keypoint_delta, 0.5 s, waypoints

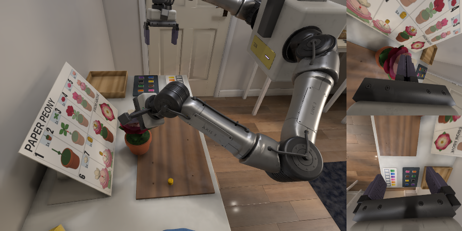R -35 285 722, -2 98 -20, -95 -8 -30, 94. L -106 420 434, -67 69 28, -30 -60 74, 0. Camera 1441, 3 68 73, 100 -4 0

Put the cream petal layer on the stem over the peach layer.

R500500500 L498506502
